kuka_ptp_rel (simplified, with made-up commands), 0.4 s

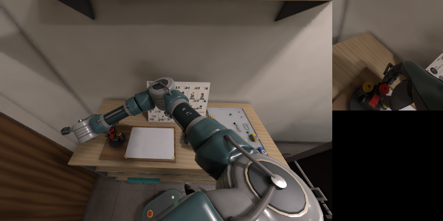R joints 81 6 -104 89 42 -92 115, 560 83 154, 7 -4 -100, 90 -42 8, 28, tips 14 26 124, 24 68 125, 6 69 125, -10 42 57, -22 41 52. Torso joints 787. Base. Head -29 50. Camera 122 -39 704, 56 -31 -77, -49 -87 0

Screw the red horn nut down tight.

PTP_REL {A1 5.18, A2 12.65, A3 -6.30, A4 8.83, A5 -3.35, A6 34.68, A7 -31.15}
GRIP(29.7)
SET_ring({ring_x 0.0, ring_y 0.8, ring_z 3.3})
SET_little({little_x -0.6, little_y -0.3, little_z 5.6})
